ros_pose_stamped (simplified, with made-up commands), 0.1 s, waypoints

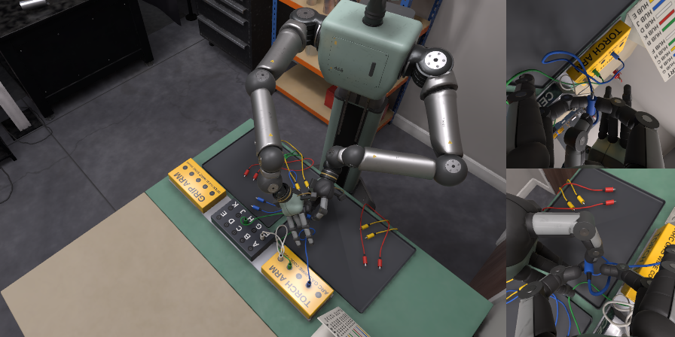R 617 89 137, -23 54 -81, 92 39 0, 24, tips 0 -22 129, 23 102 129, 0 20 131, -23 102 129. L 617 95 125, 87 5 -49, 37 60 71, 6, tips 0 14 127, 23 -87 141, 0 -10 130, -23 -89 140. Base. Camera 1237 267 1271, -50 -32 -81, -52 85 -1
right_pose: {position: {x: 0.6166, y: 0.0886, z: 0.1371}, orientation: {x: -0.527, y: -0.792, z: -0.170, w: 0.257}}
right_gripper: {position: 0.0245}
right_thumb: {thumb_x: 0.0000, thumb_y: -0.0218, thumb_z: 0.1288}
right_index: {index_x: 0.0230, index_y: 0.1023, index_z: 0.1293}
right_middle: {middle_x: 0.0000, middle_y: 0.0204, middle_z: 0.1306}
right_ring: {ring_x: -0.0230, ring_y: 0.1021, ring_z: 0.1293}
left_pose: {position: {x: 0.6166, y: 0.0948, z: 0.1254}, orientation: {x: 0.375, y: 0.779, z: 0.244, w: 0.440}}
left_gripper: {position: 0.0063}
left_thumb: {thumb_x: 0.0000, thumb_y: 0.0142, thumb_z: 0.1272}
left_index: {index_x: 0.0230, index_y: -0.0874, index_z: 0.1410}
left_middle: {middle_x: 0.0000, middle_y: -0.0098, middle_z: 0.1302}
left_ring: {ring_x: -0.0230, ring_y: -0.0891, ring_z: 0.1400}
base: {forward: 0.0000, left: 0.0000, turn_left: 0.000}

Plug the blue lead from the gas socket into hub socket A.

right_pose: {position: {x: 0.6156, y: 0.0907, z: 0.1337}, orientation: {x: -0.527, y: -0.792, z: -0.171, w: 0.256}}
right_gripper: {position: 0.0130}
right_thumb: {thumb_x: 0.0000, thumb_y: -0.0174, thumb_z: 0.1290}
right_index: {index_x: 0.0230, index_y: 0.1023, index_z: 0.1296}
right_middle: {middle_x: 0.0000, middle_y: 0.0123, middle_z: 0.1306}
right_ring: {ring_x: -0.0230, ring_y: 0.1019, ring_z: 0.1297}
left_pose: {position: {x: 0.6164, y: 0.0952, z: 0.1261}, orientation: {x: 0.375, y: 0.779, z: 0.238, w: 0.443}}
left_gripper: {position: 0.0000}
left_thumb: {thumb_x: 0.0000, thumb_y: -0.0025, thumb_z: 0.1168}
left_middle: {middle_x: 0.0000, middle_y: 0.0182, middle_z: 0.1089}
left_ring: {ring_x: -0.0230, ring_y: -0.0895, ring_z: 0.1397}
base: {forward: 0.0001, left: -0.0001, turn_left: 0.000}
